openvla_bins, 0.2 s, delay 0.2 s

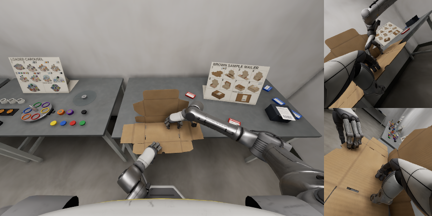R 80 135 808, -1 64 77, -99 -10 7, 52, tips 13 15 134, 25 82 135, 6 83 135, -11 86 131. L -33 278 708, 26 23 94, -46 88 -9, 53, tips 13 -16 134, 25 -85 135, 6 -86 135, -11 -86 131. Base. Head 0 50. Camera 723, 0 -64 -77

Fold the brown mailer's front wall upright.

128 128 128 128 128 128 137 128 129 128 128 130 128 128 128 128 128 128 128 127 127 128 128 128 128 130 128 128 128 128 128 128 128 128 128 128 128 128 128 128 128 128 128
